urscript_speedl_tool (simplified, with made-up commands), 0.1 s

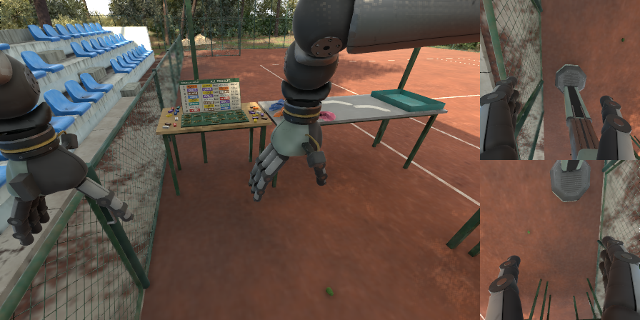R 104 285 334, 0 100 0, -98 0 -18, 126, tips 0 -75 145, 23 74 147, 0 74 147, -23 74 147. L -284 295 245, 0 100 0, 98 0 18, 126, tips 0 76 145, 23 -74 147, 0 -74 147, -23 -74 147. Base. Head -10 34. Camera 834, 0 56 83, 100 0 0

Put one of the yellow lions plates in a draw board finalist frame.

right: speedl(in_tool([0.006, 0.005, -0.003, 0.00, 0.00, 0.00]), a=5)
right: rq_move(0)
right: set_thumb([0.000, 0.000, 0.000])
right: set_index([0.000, 0.000, 0.000])
right: set_middle([0.000, 0.000, 0.000])
right: set_ring([0.000, 0.000, 0.000])
left: speedl(in_tool([-0.006, -0.005, -0.001, 0.00, 0.00, 0.00]), a=5)
left: rq_move(0)
left: set_thumb([0.000, 0.000, 0.000])
left: set_index([0.000, 0.000, 0.000])
left: set_middle([0.000, 0.000, 0.000])
left: set_ring([0.000, 0.000, 0.000])
set_base([0.267, -0.018, 0.00])
set_head([0.00, 0.00])
